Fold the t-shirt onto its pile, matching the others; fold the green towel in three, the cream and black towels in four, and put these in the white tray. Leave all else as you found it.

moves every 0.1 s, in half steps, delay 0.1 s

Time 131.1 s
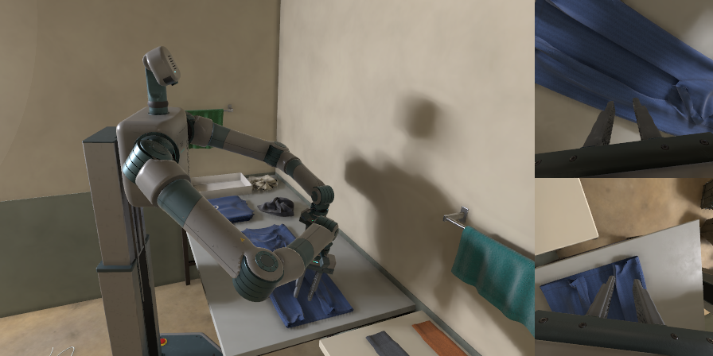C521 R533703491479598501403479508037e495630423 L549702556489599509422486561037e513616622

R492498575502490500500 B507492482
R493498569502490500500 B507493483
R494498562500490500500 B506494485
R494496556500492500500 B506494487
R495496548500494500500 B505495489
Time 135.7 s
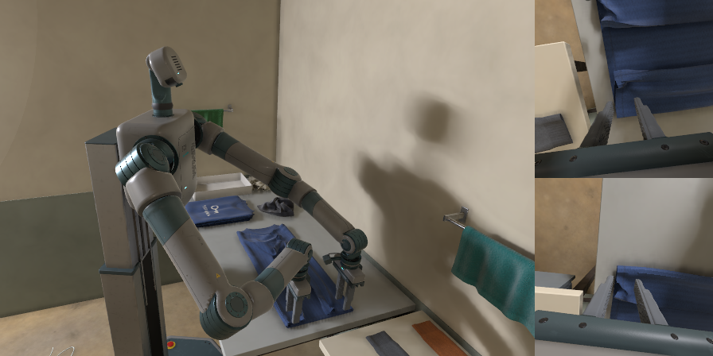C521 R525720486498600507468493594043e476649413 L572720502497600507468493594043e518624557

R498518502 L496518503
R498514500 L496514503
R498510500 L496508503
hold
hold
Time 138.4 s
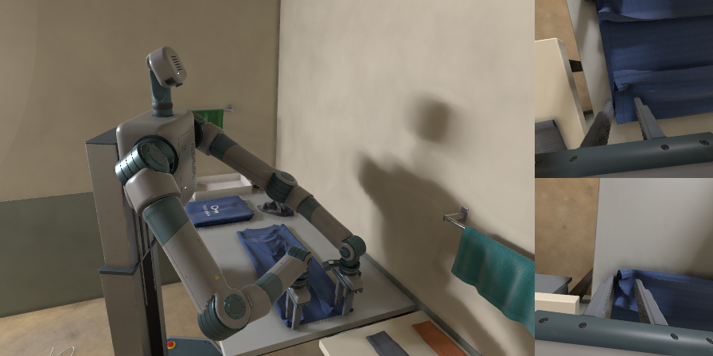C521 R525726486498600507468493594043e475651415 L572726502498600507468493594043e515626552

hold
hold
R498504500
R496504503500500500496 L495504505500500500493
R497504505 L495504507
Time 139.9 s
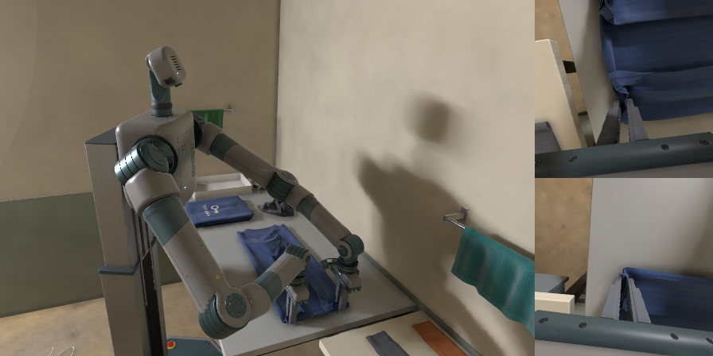C521 R525726489498600507468493594012e476652417 L571726505498600507468493594013e517627558

R494504511 L495504515
R494504511 L494504513
R494504509 L494504511
hold
R495504505
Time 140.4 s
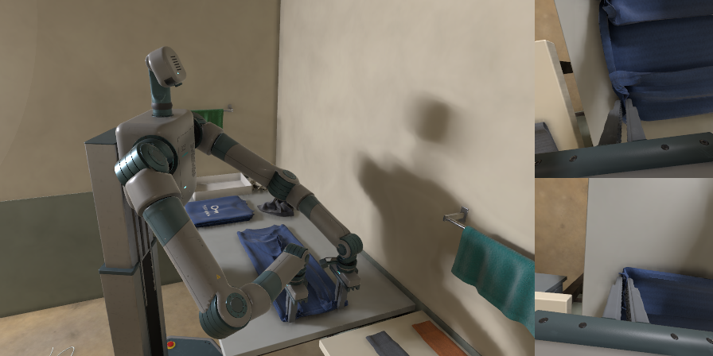C521 R524726490498600507467493594009e476652417 L570726507498600507468493594009e518628561

hold
hold
R495502507 L496500511
R494498509 L494496513
R492494514498500500500 L495492517498500498500
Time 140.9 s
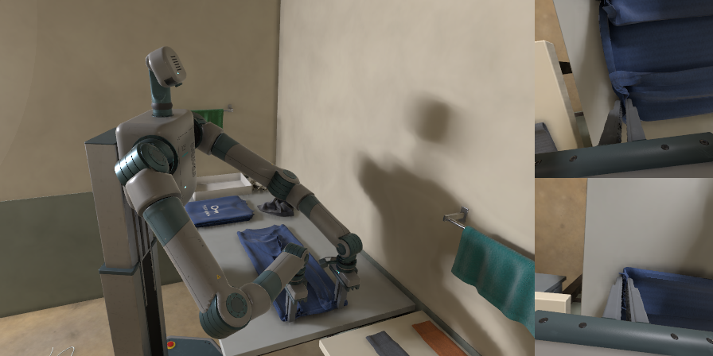C521 R524726491498600507467493594008e476653417 L570726507498600507468493594009e518628562

R493488516 L495488517
R491482518498502500500 L494482520
R490478520498502500500 L492478522498498500500
R488474525498500500495 L491472526498498500500
R488468531498500500500 L490468531496498499500
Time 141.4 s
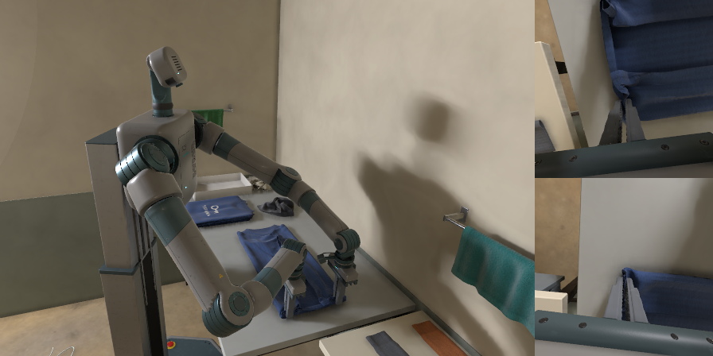C521 R522724494498600506468494595006e477653419 L569724511498600506468494594008e520627569

R486462535496500499500 L489462537496500499500
R486456541 L486458541496500499500
R483450548494500499500 L483452548496500499500
R482444552494500499500 L480446553494500499500
R479438559494500499500e544490549 L479438559494500499500
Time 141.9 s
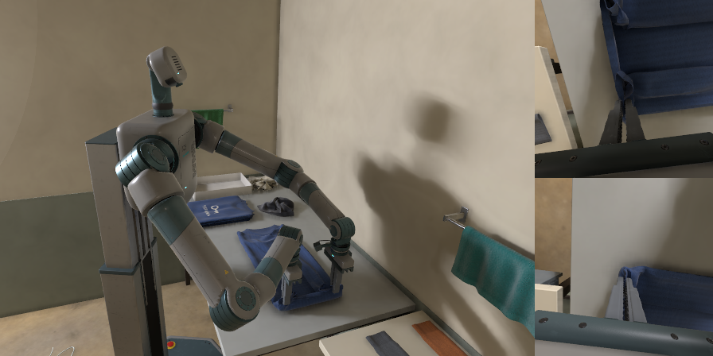C521 R520715502499600503468497595005e482653425 L566715519500600503467497594008e524624588

R478434565493500497500e560470548 L476432566494500499500
R477428570493500497500e577450550 L475426570494500499500
R473424574493500497500e590432556 L472424575494500499500
R472420579492500500500e600414564 L470420579491500498500e497458613
R471416581492500500500e606396573 L467418584491500498500
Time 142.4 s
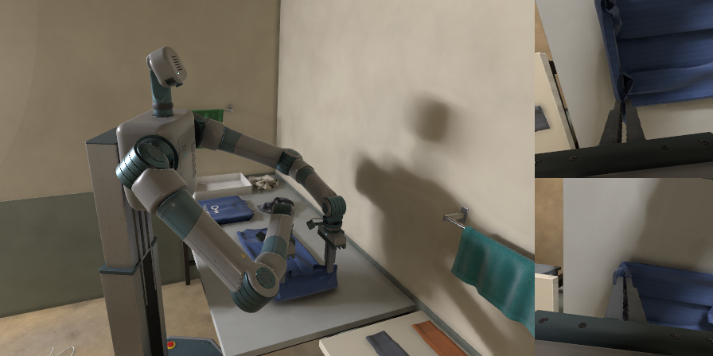C521 R515701516501600498468502595005e497643436 L562701533502600498467503594008e525618610

R471414583492500500500e606380586 L468414586492500500500
R469414583491500498500e600368595 L466414586492500500500
R467414584491500498500e587372603 L468414586492500500500
R469416583491500498500e574372608 L467414584491500498500
R469418581491500498500e558384611 L467418584491500498500
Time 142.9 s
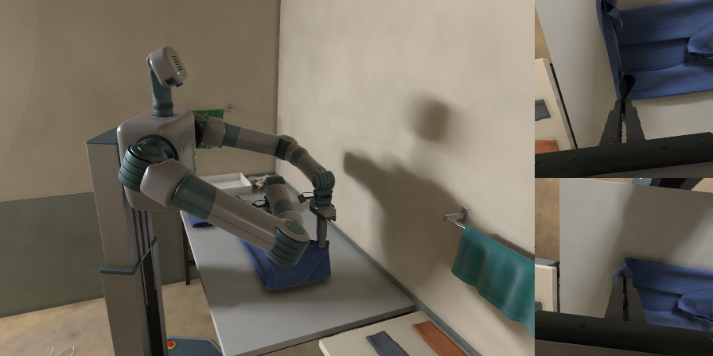C521 R510685532503600493468508594005e513624451 L556685548503600492467509594008e522610629

R470420579491500498500e544388614 L468420579491500498500
R472424575491500498500e530406606 L470424577492500500500
R473430572491500498500e522410602 L471430573494500499500
R474436566492500500500e514410595 L474434566494500499500
R475440562494500499500 L475440562494500499500
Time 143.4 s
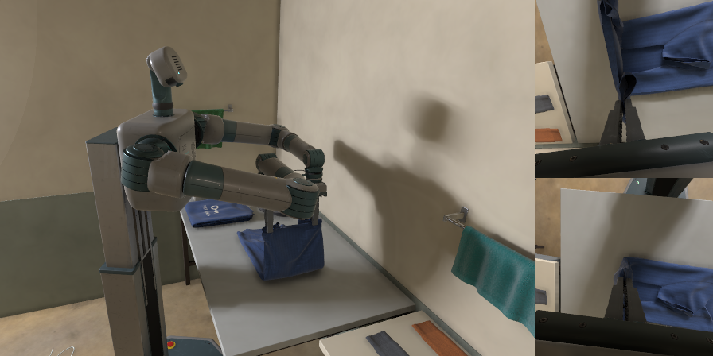C521 R505670548504599486468514594005e522602473 L551670564505599486467515593008e513602649

R478446555494500499500 L478446555494500499500
R481452548495500497500 L479452549496500499500
R482458542495500497500 L482458542496500499500
R485462538e494456554 L485462538
R488468531496500499500e495452546 L488468531498500498500
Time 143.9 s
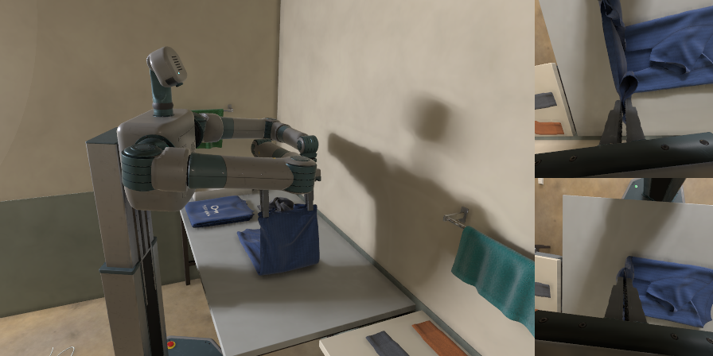C521 R501660559505598482468518593005e522591489 L547661575506598482468519593008e505597662

R488472525e495450538 L488474525498502498500
R490478520e495462529 L490478520
R491482516e496476521 L491482516498500500500
R494486513e496488519 L492484514
R494488509e497494517 L494486509
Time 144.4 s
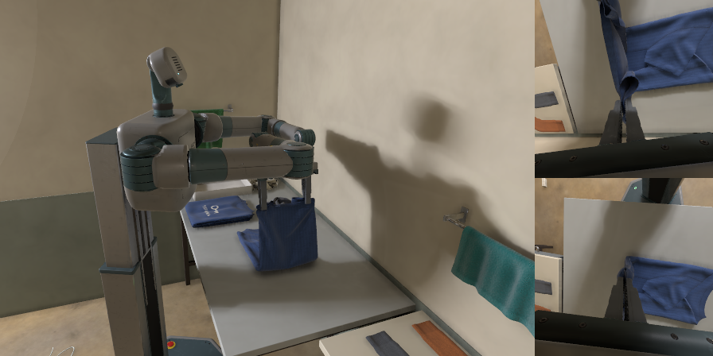C521 R499656564506598481468520593005e521582497 L545656581507598481468520592008e500594668

R495492505498500498500e498496513 L495490505
hold
hold
R498496498500500500500 L498498498500500498500
hold
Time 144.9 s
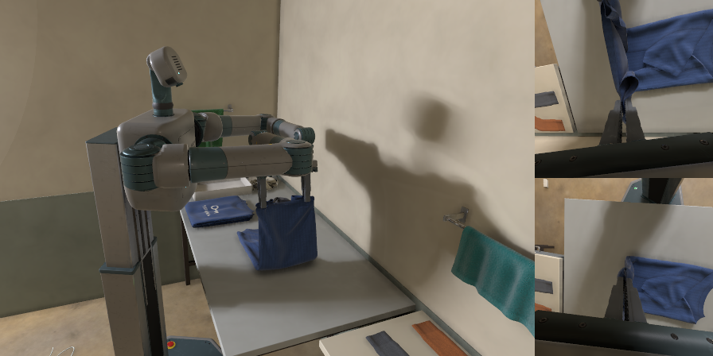C521 R499655565506598480469521593005e521581498 L545655582506598481468521592008e499593668

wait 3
R497500496 L497498496
R497500494 L499498494
hold
hold
L497498496
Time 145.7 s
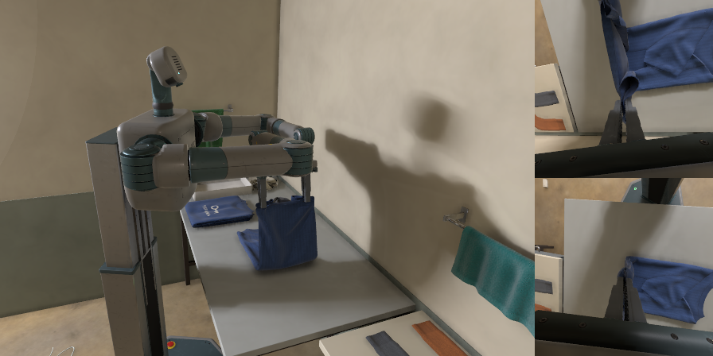C521 R499655565506598480469521593005e521581498 L545655581507598480468521592008e499593668

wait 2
R497498496
L497498496
R497498494 L499498494 B500501500
R498498492 L498498492 B499502500
R500498490 L500498492 B499503500
R500498490 L500498490 B499504501
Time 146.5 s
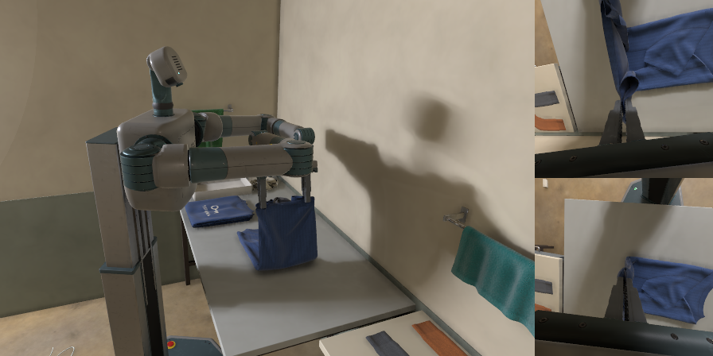C521 R499655564506598480468521593005e521581498 L545655581507598480468521592008e499593668

R500498488 L501498485 B499504501
R501498485 L503498483 B498505501
R503498481 L503498481 B498505501
R502498479 L502496479 B498506501
R502498477 L502496477500502500500 B497507501
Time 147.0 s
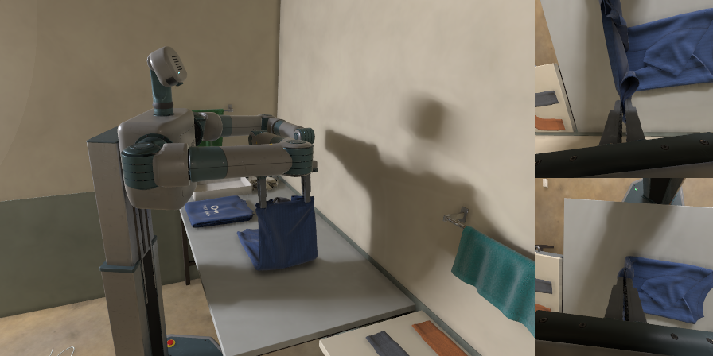C521 R499655565506598480468521593005e521581498 L545655581507598480468521592008e500594669

R503498475500502500500 L503496475 B497508501
R503498475 L503498473 B497508501
R505498473 L505498471 B497508501
R504498469 L506498468 B497509501
R506498466 L506498466 B497510501
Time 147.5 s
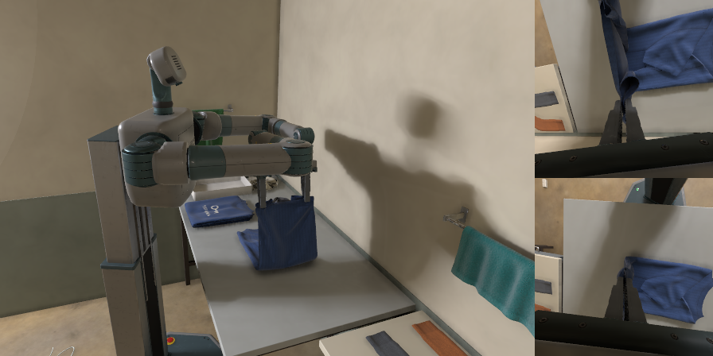C521 R499655565506598480469520593005e521581498 L544655582507598480468521592008e502594670

R506498466 L508498466 B496510502
R506498466 L507498464 B496511502
R505496464 L507496462 B496512502
R507498462500502498500 L507496460500502498500 B496512501
R509498460 L509498460 B496512502
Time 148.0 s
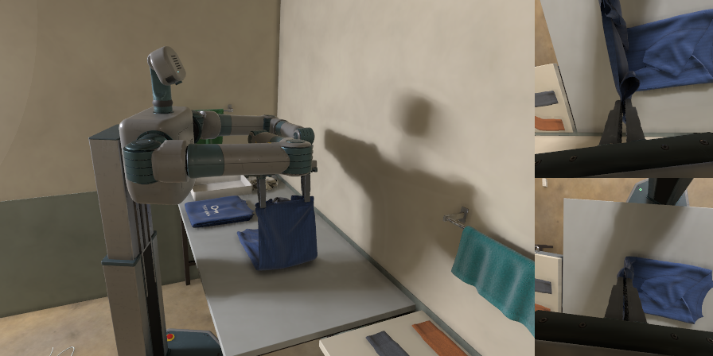C521 R499655565506598481468520593005e521580499 L544655582507598480468521592008e504595672

R508498458 L508498456 B495513502
R508498456 L509498453 B495513502
R508498456 L508498456 B495514502
R510498455498502500500 L509496453500502500500 B495514502
R509498453 L511498453 B495514502
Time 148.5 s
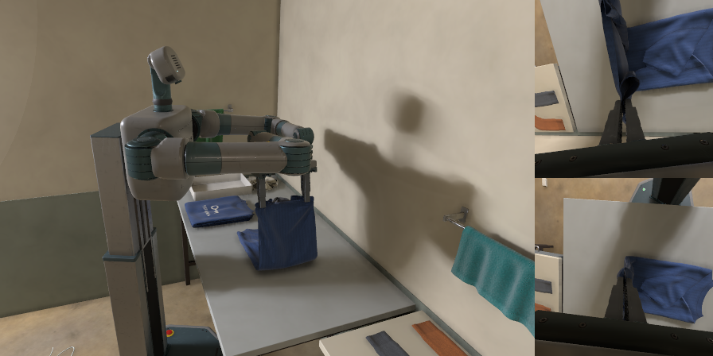C521 R498655565507598481468520593005e520580498 L544655582507598480468521592008e506596673

R509498453 L511498451 B495515502
R511498449 L511498449 B495515502
R511498451500502500500 L511498449e526496456 B494515502
R511498449 L510496447 B494515503
R509498449 L510496447500502498500 B494516502
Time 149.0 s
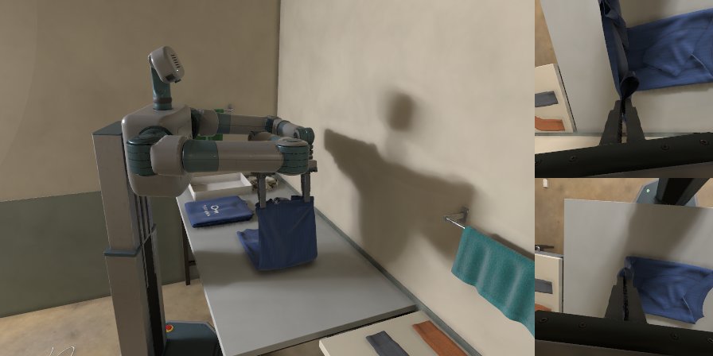C521 R499655565506598480468521593005e518580498 L544655582507598480468521592008e508596673

R509498449 L510498447 B495516502
R511498449 L512498447 B495516502
R512498447500502500500 L514498446 B494516503
R512498447 L512498445500502500500 B494517503
R510498447 L510496445 B494517502
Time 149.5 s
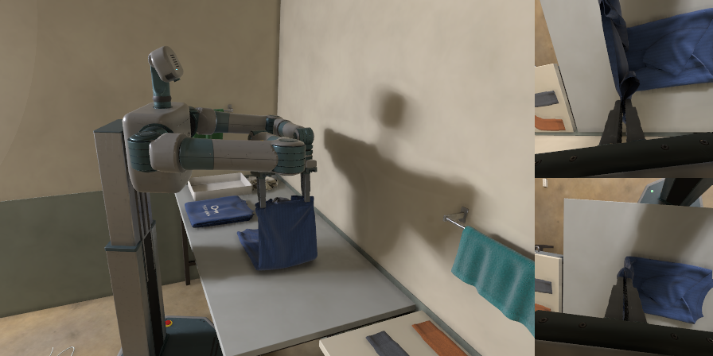C521 R499655565506598480468521593005e515580497 L544655582507598480468521592008e509596674

R511498449 L510496445 B494516502
R510498447 L512498445 B494516503
R510498447500502500500 L512498445 B494516503
R510498447 L512498447 B495516502
R511498449 L512498447500502498500 B495516502
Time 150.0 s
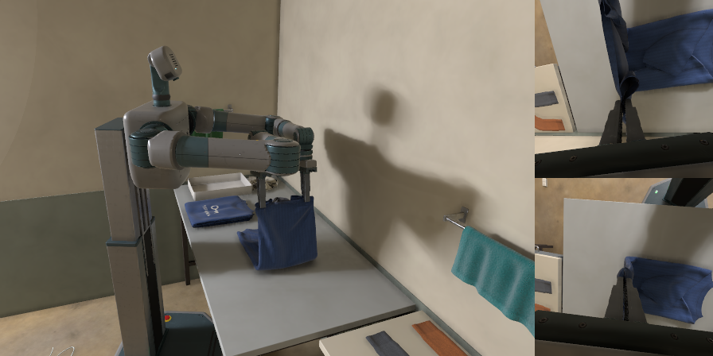C521 R498655565506598481468520593005e511579496 L544655582507598480468521592008e509596674

R511498449 L512498447 B494516502
R511498451 L511498449 B494516502
R509498451498502498500 L509496449 B494516502
R509498451 L511496449 B495515502
R511498453 L511498451500502500500 B495515502
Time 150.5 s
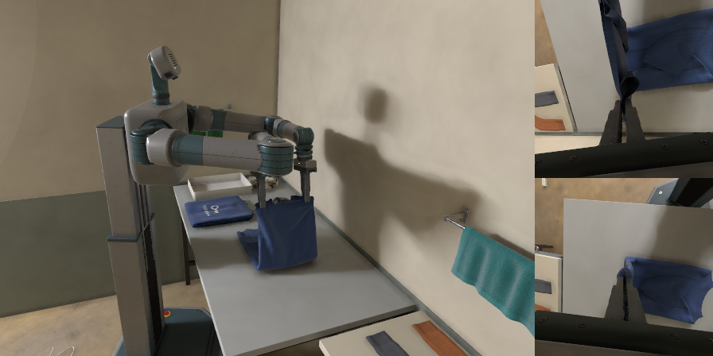C521 R498655565506598481468520593005e505579495 L544655581507598480468521592008e509596674

R511498453 L511498451 B495515503
R510500455500502500500 L511500453 B495515502
R508498456 L510498455 B495514502
R508498458 L510498455 B495513502
R508498458e480494457 L508498456e507494452 B495513502
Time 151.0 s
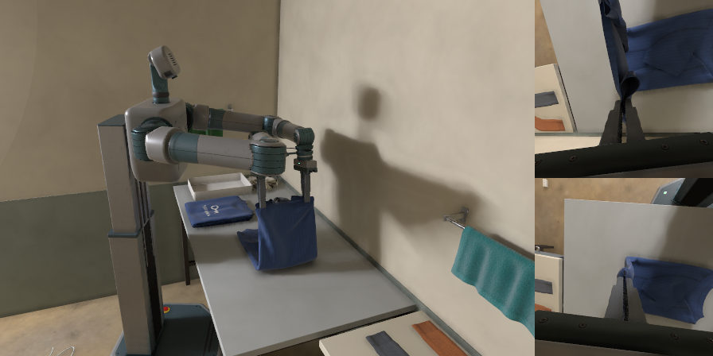C521 R498655565506598480469521593005e500579494 L544655581507598481468521592008e507596673

R509498460 L508498458 B495513502
R509498462 L509498460498502498500 B495513502
R507498464 L509496462 B496512502
R507498464500502500500 L509496464 B496511502
R508498466 L507496464 B496511501
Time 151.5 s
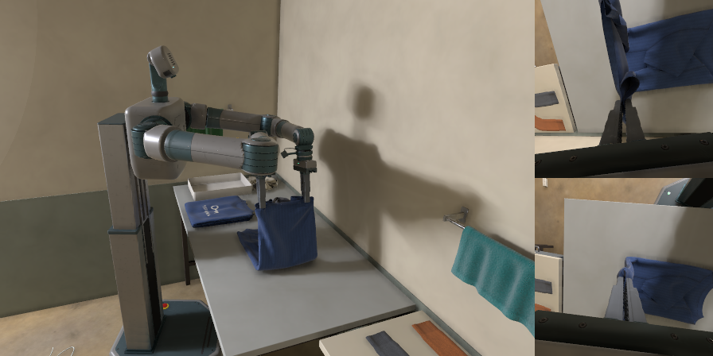C521 R498655564506598481468520592005e493578494 L544655581507598480468521592008e505595672

R506498466 L508498466 B496511501
R504498469 L506496468500500500500 B497510501
R505498473 L507498472 B497509502
R505498475 L505498473 B497508502
R506498477 L505498475500502500500 B497508501
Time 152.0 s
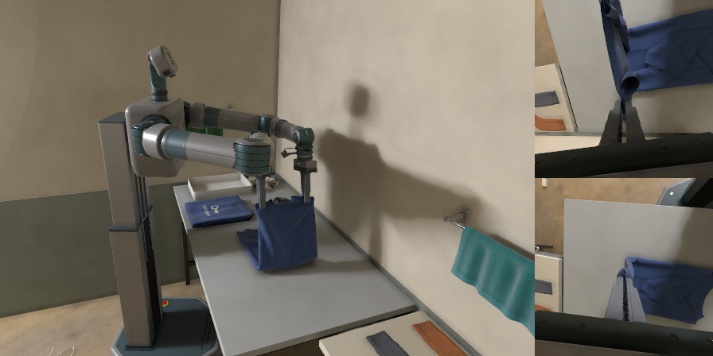C521 R498655564506598481468520593005e489578493 L544655580507598480468521592008e504594671

R504498477498502498500 L504496477 B497508501
R504498479 L502496479 B498507501
R503496483 L503498481 B498506501
R503496485 L503498483 B498505501
R503498485500500500500 L503498485 B498505501
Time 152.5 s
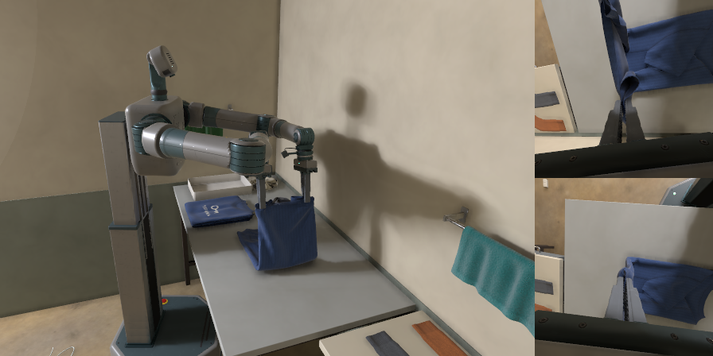C521 R498655564506598480469521593005e486578494 L544655580507598480468521592008e502594670

R502498487 L500496488 B499504500
R500498490 L500496492 B499503500
R501498494 L501498494 B499502500
R499498496 L501498496 B499502500
L499498496
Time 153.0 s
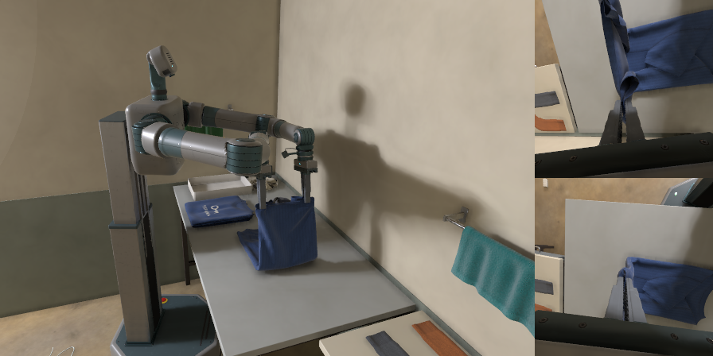C521 R499655563506598480468521593005e483578493 L544655580507598480468521592008e501594669

R498498498
hold
hold
hold
hold
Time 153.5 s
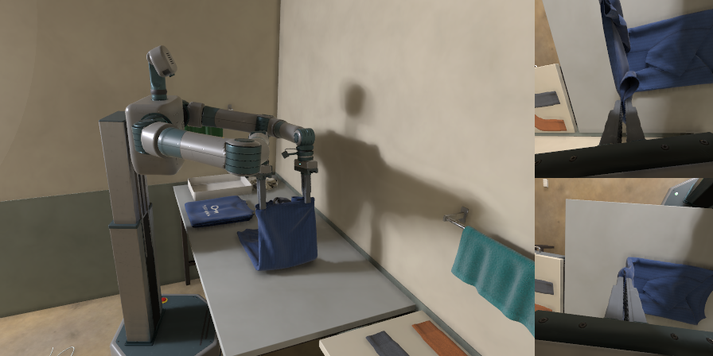C521 R499655562506598480468521593005e482579493 L545655579507598480468521592008e501594668

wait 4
R497500505 L497500505
R496504509 L496502509
R494506513 L494506513498500498500
R493508518498500498500 L493508518
R492510520 L492510522
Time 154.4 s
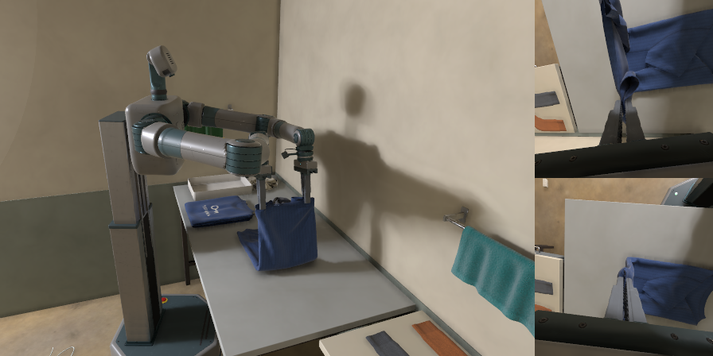C521 R498656563506598480468521593005e483579494 L544656580507598480468521592008e501594670

R490514524496500499500 L490514524498500498500
R489518529496500499500 L489518529496500499500
R490522532496500499500 L488522533
R487526541495500497500 L487526541494500499500
R484532546493500497500 L484530546494500499500
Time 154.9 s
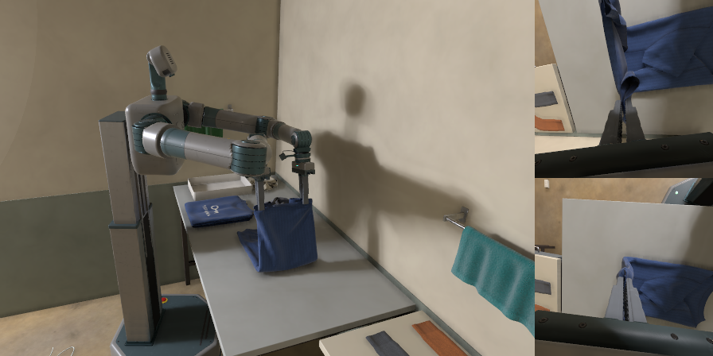C521 R497659568507597478469523592005e487581499 L543659584508597478468523592008e501598676

R482538554493500497500 L484536554494500499500
R481542561493500497500 L481542559493500497500
R478546565491498498500 L480548565491500498500
R477552570491498496500 L477552570491500498500
R475558574491498496500e534542605 L476556576489500498500
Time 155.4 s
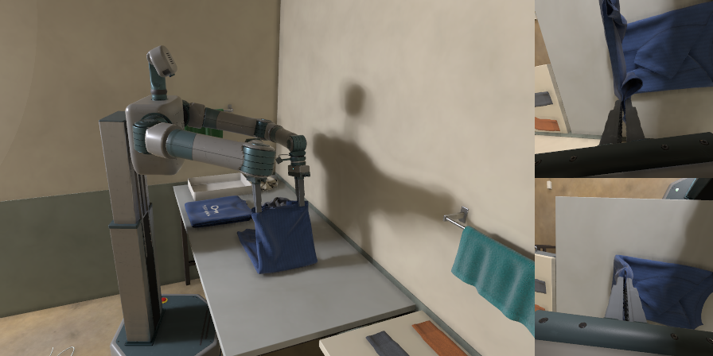C521 R494667578508596474469527591005e494588513 L540667595509596474468528591008e498604690

R472562579491500496500 L474560578489500498500
R473564583489500496500 L473564583489500496500
R471566583489500496500e522540626 L471568583489502496500e455544594
R471568583489500496500e518526635 L471570583489502496500
R471568583489500494500e511530630 L471570583489500496500
